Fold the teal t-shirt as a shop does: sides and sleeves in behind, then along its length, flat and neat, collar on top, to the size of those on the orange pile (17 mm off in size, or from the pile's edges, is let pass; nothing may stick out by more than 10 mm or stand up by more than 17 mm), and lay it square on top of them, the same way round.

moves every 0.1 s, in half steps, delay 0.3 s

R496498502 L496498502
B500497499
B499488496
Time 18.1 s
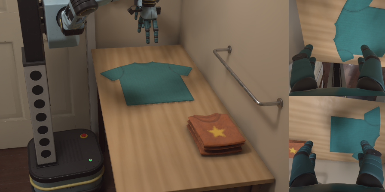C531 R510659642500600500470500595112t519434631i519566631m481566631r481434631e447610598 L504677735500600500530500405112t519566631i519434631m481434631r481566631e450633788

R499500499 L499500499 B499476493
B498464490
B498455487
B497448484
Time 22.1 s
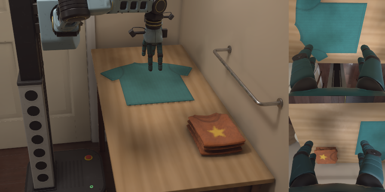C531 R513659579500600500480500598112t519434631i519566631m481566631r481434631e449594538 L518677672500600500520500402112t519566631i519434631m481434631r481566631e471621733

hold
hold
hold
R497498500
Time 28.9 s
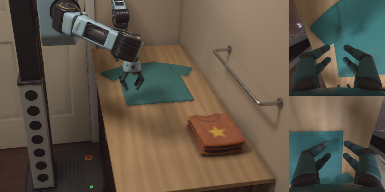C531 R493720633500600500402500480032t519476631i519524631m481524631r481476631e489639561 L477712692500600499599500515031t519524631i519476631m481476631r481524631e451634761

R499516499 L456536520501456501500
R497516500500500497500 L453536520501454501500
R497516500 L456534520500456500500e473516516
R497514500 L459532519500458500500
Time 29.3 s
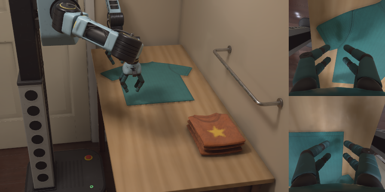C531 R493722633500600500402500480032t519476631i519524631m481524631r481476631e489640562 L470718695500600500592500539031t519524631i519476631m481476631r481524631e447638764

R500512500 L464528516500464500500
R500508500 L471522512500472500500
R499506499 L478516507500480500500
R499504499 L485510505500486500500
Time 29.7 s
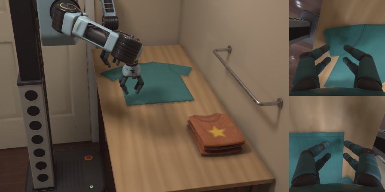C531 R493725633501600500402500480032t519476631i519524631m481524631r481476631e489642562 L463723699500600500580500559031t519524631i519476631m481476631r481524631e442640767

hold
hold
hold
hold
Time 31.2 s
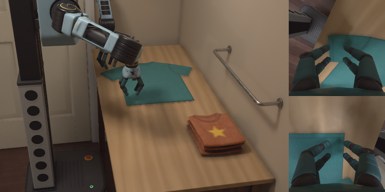C531 R493726633501600500402501480032t519476631i519524631m481524631r481476631e489642562 L460726700500600500573500569031t519524631i519476631m481476631r481524631e440642768

R501528496 L501528493
R500530494501500501500 L502530494
R500530494e500508508 L502530494500502500500
R500530494 L501530493
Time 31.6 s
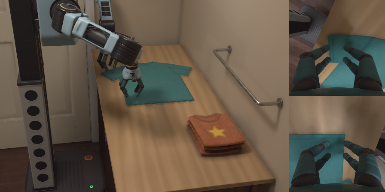C531 R493729632500600500402500481032t519476631i519524631m481524631r481476631e489644562 L460729699500600500573500569031t519524631i519476631m481476631r481524631e441644766

R501526496500502500500 L502526494
R498522496 L501522496
R500514497
R499506499500500500500
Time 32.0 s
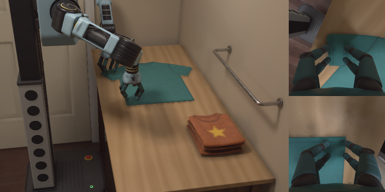C531 R494734631500600500402500481032t519476631i519524631m481524631r481476631e489645563 L461734698500600500573500568031t519524631i519476631m481476631r481524631e443646765

hold
hold
hold
R499500499 L500500500
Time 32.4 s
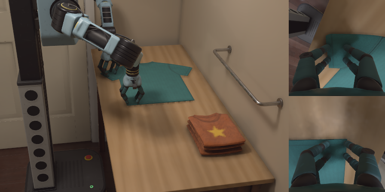C531 R494736631500600500402500481032t519476631i519524631m481524631r481476631e489646564 L461736698500600500573500568031t519524631i519476631m481476631r481524631e443647764

R499502499 L499502499
R499504499 L499504499
R497506500 L499504499
R497506500 L499506499
R499506499
R500506500 L497506500
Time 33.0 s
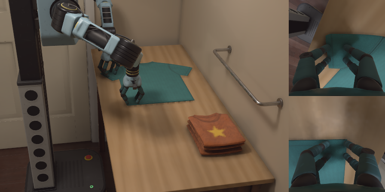C531 R494737631499600500402499481032t519476631i519524631m481524631r481476631e489646564 L461737698500600500573500568031t519524631i519476631m481476631r481524631e443647764

L497506500
R499506499
Li500499500m500499500
L500506500
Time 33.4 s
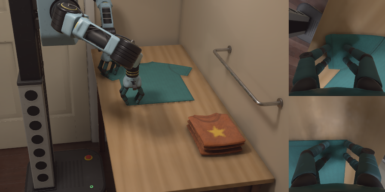C531 R494737631500600500402500481032t519476631i519524631m481524631r481476631e489646564 L461737698500600500573500568031t519524631i519477631m481477631r481524631e443648764

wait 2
Rt500499501 Lt500501500i500499501
Rr500499501 Lm500499501
R499504499t500504500i500495500m500495500r500504500 Lt500495500i500504500m500504500r500495500
Rt500505500
Rr500505500 L499504501i500505500m500505500
R497504500t500505500i500495500m500495500r500505500 Lt500495500m500504500r500495500
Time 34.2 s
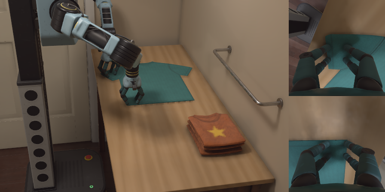C531 R494737631500600500402500481029t519477631i519522631m481522631r481477631e489647564 L461737698500600500573500568029t519522631i519477631m481477631r481522631e443648764

Rt500504500i500495500m500495500 L497504500t500495500i500504500m500504500r500496500
Rt500504500r500504500 Lt500495500i500504500m500504500r500496500
Rt500504500i500495500m500495500r500504500 L497502500t500495500i500504500m500504500r500496500
R497502497t500504500i500495500m500495500r500504500 Lt500495500i500504500m500504500r500496500
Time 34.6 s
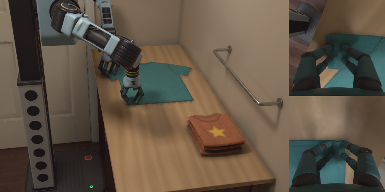C531 R494737631500600500402500481020t519482631i519518631m481518631r481481631e489647564 L461737698500600500573500568020t519517631i519481631m481481631r481518631e443648764

Rt500504500m500495500r500504500 L497504500t500495500i500504500m500504500r500496500
R497504497t500504500i500495500m500495500r500504500 Lt500495500i500504500m500504500r500496500
Rt500504500i500495500m500495500r500504500 Lt500495500i500504500m500504500r500496500
Rt500504500i500495500m500495500r500499500 Lt500495500i500498500m500498500r500496500
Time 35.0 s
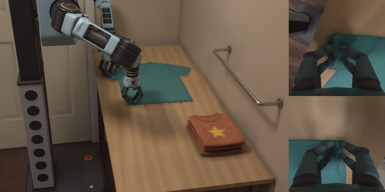C531 R494737631500600500402500481010t519486631i519513631m481512631r481485631e489647564 L461737698500600500573500568010t519512631i519485631m481485631r481514631e443648764

Rt500504500i500495500m500495500 Lt500495500r500496500
Rt500504500i500495500m500495500 Lt500495499i500498500r500496500
Rt500499500i500494500m500495500 Lt500494500r500496501
R499504499t500499500i500493499m500494500 L499504499t500495500i500499501r500502501
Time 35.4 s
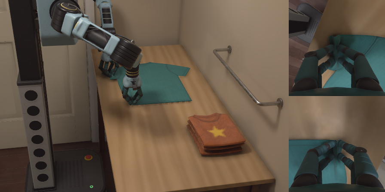C531 R494737631500600500402500481003t519490631i519509632m481508631r481487631e489646564 L461737698500600500573500568005t519507631i519485631m481487630r481509631e443648764

Rt500501499i500497498m500498499 Lt500496499i500505499m500505499r500495498
R500504500t500511495i500484491m500486492r500514494 Lt500487492i500521491m500520491r500480489
Rt500520490i500472482m500474482r500528486 Lt500480486i500533481m500532482r500469479
Rt500526485i500464473m500467474r500535478 Lt500477484i500536478m500533479r500468476
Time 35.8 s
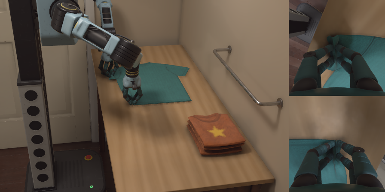C531 R493737631500600500402500481002t519488631i519507632m481504632r481484631e489646564 L461737698500600500573500568002t519503631i519484631m481486630r481507631e443648764

Rt500525486i500465474m500468475 Lm500533479r500468476
hold
R499504499
hold
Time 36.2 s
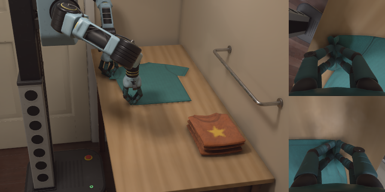C531 R494737631500600500402500481000t519490630i519506631m481503630r481487630e489647564 L461737698500600500573500568000t519502630i519487630m481489630r481504630e443648764

L499504501
hold
hold
hold
L499506501
hold
hold
L499504501
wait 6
L500500500
R500502500 L500494500501500499500
R500500500 L500484500
R500498500 L501476501
R500494500 L504464501500504500500
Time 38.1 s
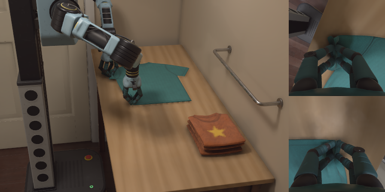C531 R494737631500600500402500481000t519490630i519506631m481503630r481487630e489647564 L461737698500600500573500568000t519502630i519487630m481489630r481504630e443648764

R503490500 L510458501500508500500
R503486500 L517452502500512500500
R506486500 L521450503500514500500
R507486501 L529452504500518500500
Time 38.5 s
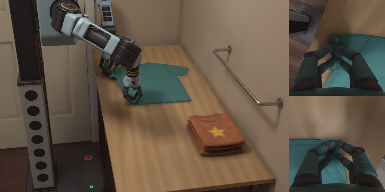C531 R494737631500600500402500481000t519490630i519506631m481503630r481487630e489646564 L462732698500600500575500566000t519502630i519487630m481489630r481504630e443646765

R509486502 L532452507500520500500
R511486502 L539456508500524500500
R511488502 L543458509500528500500
R514488502 L547462507500530500500
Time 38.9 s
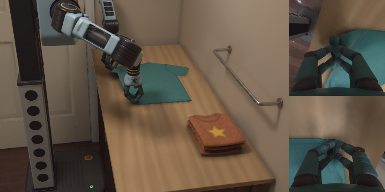C531 R495735632500600500402500481000t519490630i519506631m481503630r481487630e489645563 L466725699500600500580500560000t519502630i519487630m481489630r481504630e443642766

R514488502 L551464508501532499500e518468495
R516488503 L556470509501534499500
R516490503 L557474511501536499500
R516492503 L560478511500538500500
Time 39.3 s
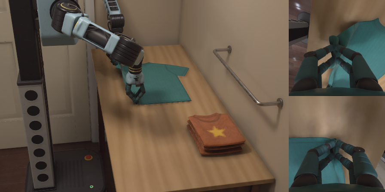C531 R497733632499600500402499481000t519490630i519506631m481503630r481487630e489644564 L474719700500600500588500547000t519502630i519487630m481489630r481504630e445637766

R516492503 L560482511500538500500
R516494503 L563488510500540500500
R519494503 L563492510501540499500
R519496503 L560498511501538499500
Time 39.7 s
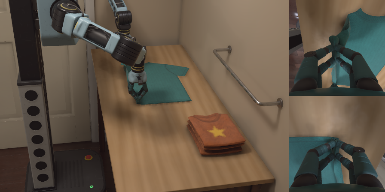C531 R500731633499600500402499481000t519490630i519506631m481503630r481487630e490644564 L483715702500600500596500529000t519502630i519487630m481489630r481504630e448634764

R516498503 L557502511501536499500
R514498502 L551506508499532499500
R511500502 L544508507499528499500
R509500502 L533508505499522499500
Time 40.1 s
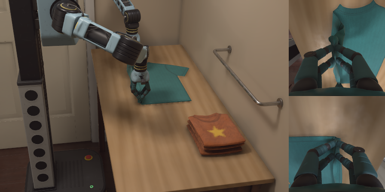C531 R504731633499600500402499481000t519490630i519506631m481503630r481487630e490643565 L494715704500600501600500506000t519502630i519487630m481489630r481504630e451633762

R506500502 L524506506501516499500
hold
hold
hold
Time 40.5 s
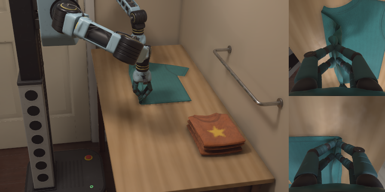C531 R505731634499600500402499481000t519490630i519506631m481503630r481487630e491644566 L499716705500600500600500495000t519502630i519487630m481489630r481504630e453634760

hold
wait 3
R501496499 L506500500499506499500
R503494500500498497500 L514502502497510500500
R506496500 L526510504499518501500
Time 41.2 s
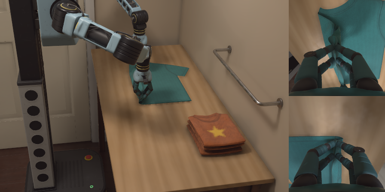C531 R505731634499600500402499481000t519490630i519506631m481503630r481487630e491644566 L500716705500600501600500493000t519502630i519487630m481489630r481504630e454634759

R507498501 L534518506499524501500
R510502501500500500500 L539526508500526500500
R511504502 L540530506500526497500
R510506501 L537536506500524497500
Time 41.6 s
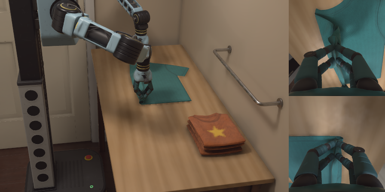C531 R506730634501600500402500480000t519490630i519506631m481503630r481487630e491643566 L504718706500600500599500485000t519502630i519487630m481489630r481504630e455635758

R509508502 L533538505501522499500
R507508501 L527540505501518499500
R504510501 L523542504501514499500
R504510501 L516546503499512499500
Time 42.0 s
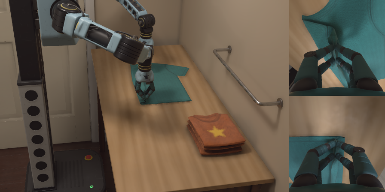C531 R508731634500600500402500480000t519490630i519506631m481503630r481487630e491644567 L510723707500600500596500472000t519502630i519487630m481489630r481504630e458638754

R501510501 L511546502
R500508500 L507540501499506499500
R500506500 L504530501
R499504499 L500518500501502499500
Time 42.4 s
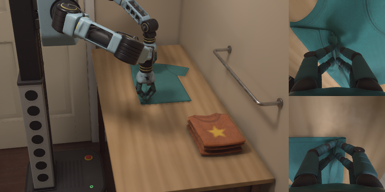C531 R509733634500600500402500480000t519490630i519506631m481503630r481487630e491645568 L513730707499600499594500465000t519502630i519487630m481489630r481504630e460641751

hold
hold
hold
hold
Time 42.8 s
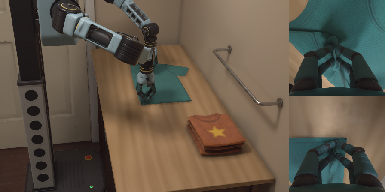C531 R509734634500600500402500480000t519490630i519506631m481503630r481487630e491645568 L514734707500600500593500464000t519502630i519487630m481489630r481504630e460643749

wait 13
L496494499500498500500
L490486499500494500500
L484478500500488500500e495484512
L477470499500482500500e494478516
L473468497500478500500
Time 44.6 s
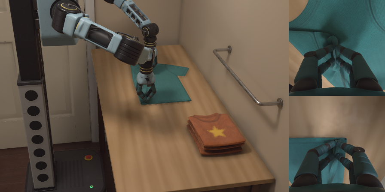C531 R509734634500600500402500480000t519490630i519506631m481503630r481487630e491645568 L514734707500600500594500465000t519502630i519487630m481489630r481504630e460643750

L469468496500474500500
L469472496500472500500
L466478496500470500500
L464482498500470500500
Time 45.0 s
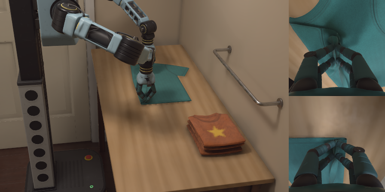C531 R509734634500600500402500480000t519490630i519506631m481503630r481487630e491645568 L509728707501600500597499477000t519502630i519487630m481489630r481504630e459640753

L462486498499468501500
L459488498499466501500
L459490498499464501500
L464492498500468500500
